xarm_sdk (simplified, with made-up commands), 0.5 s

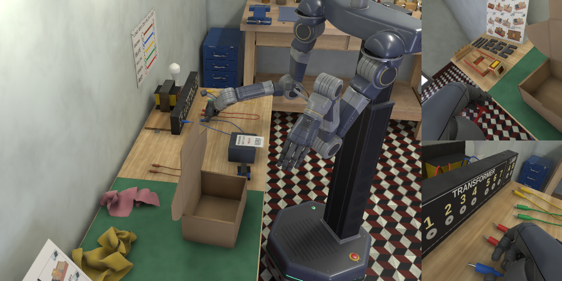R 461 -426 14, 40 -14 -91, -32 -95 0, 9, tips 17 30 106, 18 64 108, 6 44 74, -10 40 66, -21 39 59. L 448 303 305, 13 -17 -98, -78 -63 0, 96, tips 15 12 123, 21 -106 124, 4 -106 125, -13 -107 122, -28 -104 102. Base. Camera 1038 1193 1089, -29 -77 -57, -93 36 -1
right.set_servo_cartesian([461.5, -425.5, 14.1, 179.9, -25.1, -18.4])
right.set_gripper_position(79)
right.move_thumb(17.2, 30.0, 105.9)
right.move_index(17.6, 64.0, 107.6)
right.move_middle(6.3, 43.7, 73.9)
right.move_ring(-9.9, 40.2, 66.2)
right.move_little(-20.9, 39.4, 59.4)
left.set_servo_cartesian([447.8, 302.7, 305.3, 179.8, -12.5, -51.0])
left.set_gripper_position(850)
left.move_thumb(15.0, 12.0, 123.1)
left.move_index(21.1, -105.7, 124.2)
left.move_middle(4.0, -106.2, 125.3)
left.move_ring(-12.6, -106.9, 121.5)
left.move_little(-28.2, -104.4, 102.2)
base.move(0.0, 0.0, 0.0)

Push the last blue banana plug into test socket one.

right.set_servo_cartesian([461.9, -427.3, -5.3, 179.9, -25.1, -15.4])
right.move_thumb(17.2, 29.9, 105.9)
right.move_index(17.5, 64.1, 107.7)
right.move_middle(5.5, 43.7, 74.1)
right.move_ring(-10.0, 40.2, 66.9)
right.move_little(-21.4, 39.7, 59.5)
left.set_servo_cartesian([447.8, 302.7, 305.4, 179.9, -12.5, -51.0])
base.move(-0.1, 0.0, 0.0)
